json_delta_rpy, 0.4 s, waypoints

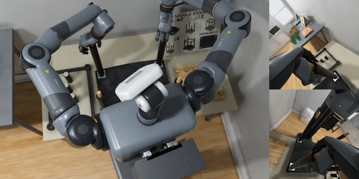R 484 -292 464, 8 -5 -100, -84 54 -9, 46, tips 17 15 123, 26 78 125, 6 78 125, -15 78 121. L 553 73 463, -2 -11 -99, -27 -96 11, 46, tips 17 -15 123, 26 -78 125, 6 -78 124, -15 -78 121. Base. Camera -111 105 1550, 32 -12 -94, -37 -93 0

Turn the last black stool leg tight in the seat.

{"right": {"position": {"x": 1.7, "y": -0.1, "z": 1.5}, "rotation": {"roll": 0.1, "pitch": 0.1, "yaw": 54.7}, "grip": 0.49, "thumb": {"thumb_x": 0.6, "thumb_y": 0.0, "thumb_z": 0.0}, "index": {"index_x": -0.3, "index_y": 0.0, "index_z": 0.0}, "middle": {"middle_x": 0.0, "middle_y": 0.2, "middle_z": 0.1}, "ring": {"ring_x": 0.0, "ring_y": 0.1, "ring_z": 0.0}}, "left": {"position": {"x": -0.8, "y": 1.4, "z": 0.1}, "rotation": {"roll": -0.3, "pitch": 0.3, "yaw": 54.7}, "thumb": {"thumb_x": -0.3, "thumb_y": -0.2, "thumb_z": 0.0}, "index": {"index_x": 0.1, "index_y": 0.1, "index_z": 0.0}, "middle": {"middle_x": 0.0, "middle_y": -0.5, "middle_z": -0.4}, "ring": {"ring_x": 0.2, "ring_y": 0.7, "ring_z": -0.1}}, "base": {"forward": -0.2, "left": 0.0, "turn_left": 0.0}}
